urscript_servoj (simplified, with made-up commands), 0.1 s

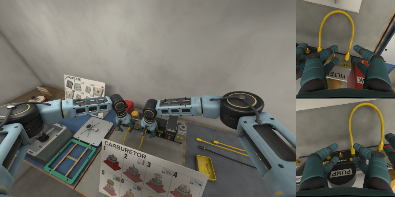R joints 91 13 -111 88 91 -64 8, 459 9 120, 3 8 -100, 41 91 8, 35, tips 19 -26 131, 19 26 131, -19 26 131, -19 -26 131. L joints 87 38 -106 93 90 -69 -41, 485 141 120, -2 -8 -100, 11 99 -8, 35, tips 19 26 131, 19 -26 131, -19 -26 131, -19 26 131. Torso joints 818. Base. Camera 139 2 676, 75 1 -66, 1 -100 0
right: servoj([1.5835, 0.2338, -1.9430, 1.5292, 1.5943, -1.1156, 0.1436])
right: rq_move(174)
right: set_thumb([0.019, -0.026, 0.131])
right: set_index([0.019, 0.026, 0.131])
right: set_middle([-0.019, 0.026, 0.131])
right: set_ring([-0.019, -0.026, 0.131])
left: servoj([1.5205, 0.6568, -1.8563, 1.6275, 1.5693, -1.2053, -0.7193])
left: rq_move(174)
left: set_thumb([0.019, 0.026, 0.131])
left: set_index([0.019, -0.026, 0.131])
left: set_middle([-0.019, -0.026, 0.131])
left: set_ring([-0.019, 0.026, 0.131])
set_torso([0.818])
set_base([0.000, 0.000, 0.0000])

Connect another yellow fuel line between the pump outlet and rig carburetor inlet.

right: servoj([1.6815, 0.3682, -1.9444, 1.7168, 1.6158, -1.1528, 0.3268])
right: rq_move(175)
left: servoj([1.5965, 0.6923, -1.8526, 1.7563, 1.5825, -1.2489, -0.4129])
left: rq_move(175)
set_torso([0.819])
set_base([0.000, 0.000, -0.0001])
